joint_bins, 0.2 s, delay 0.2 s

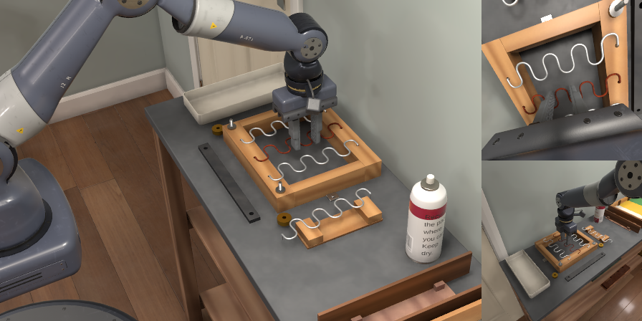R joints 6 56 61 0 63 -95, 628 -59 45, 0 1 -100, -100 3 0, 32. Torso joints 358. Camera 44 -1121 985, 30 72 -63, 90 -44 -7

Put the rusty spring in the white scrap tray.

128 128 128 128 128 128 0 128
